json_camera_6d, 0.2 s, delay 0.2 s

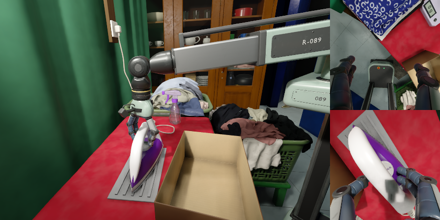R -77 100 568, -1 94 35, -77 -23 59, 54, tips 0 -37 146, 12 35 146, -12 35 147. L 140 95 31, 3 94 34, -62 -24 75, 126, tips 0 75 145, 12 -74 147, -12 -74 147. Camera 386, -4 -94 -34
{"right": {"position": [-0.077, 0.100, 0.568], "rotation": [-0.637, 0.259, -0.726, -0.771, -0.229, 0.594], "gripper": 0.054, "thumb": [0.000, -0.037, 0.146], "index": [0.012, 0.035, 0.146], "middle": [-0.012, 0.035, 0.147]}, "left": {"position": [0.140, 0.095, 0.031], "rotation": [-0.788, 0.232, -0.571, -0.615, -0.245, 0.750], "gripper": 0.126, "thumb": [0.000, 0.075, 0.145], "index": [0.012, -0.074, 0.147], "middle": [-0.012, -0.074, 0.147]}}

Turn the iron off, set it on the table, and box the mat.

{"right": {"position": [-0.076, 0.085, 0.569], "rotation": [-0.375, 0.267, -0.888, -0.907, -0.305, 0.291], "gripper": 0.055, "thumb": [0.000, -0.036, 0.146], "index": [0.012, 0.035, 0.146], "middle": [-0.012, 0.035, 0.147]}, "left": {"position": [0.140, 0.095, 0.031], "rotation": [-0.788, 0.232, -0.571, -0.615, -0.246, 0.749], "gripper": 0.126, "thumb": [0.000, 0.075, 0.145], "index": [0.012, -0.074, 0.147], "middle": [-0.012, -0.074, 0.147]}}
